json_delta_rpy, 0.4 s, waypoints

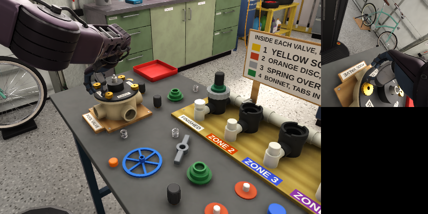R 379 -224 116, 0 1 -100, -12 99 1, 32, tips 13 19 104, 20 63 105, 6 64 105, -8 33 55, -18 33 50. Base. Camera -16 -810 471, 65 54 -53, 62 -78 -5

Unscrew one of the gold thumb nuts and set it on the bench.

{"arm": {"position": {"x": 4.8, "y": -27.3, "z": -0.3}, "rotation": {"roll": 0.1, "pitch": 0.0, "yaw": -0.1}, "grip": 0.46, "thumb": {"thumb_x": 0.6, "thumb_y": -5.3, "thumb_z": 0.9}, "index": {"index_x": 0.5, "index_y": 0.1, "index_z": 0.1}, "middle": {"middle_x": 0.0, "middle_y": -0.2, "middle_z": 0.0}, "little": {"little_x": -0.3, "little_y": 0.5, "little_z": -0.5}}, "base": {"forward": 0.0, "left": 0.2, "turn_left": 0.0}}
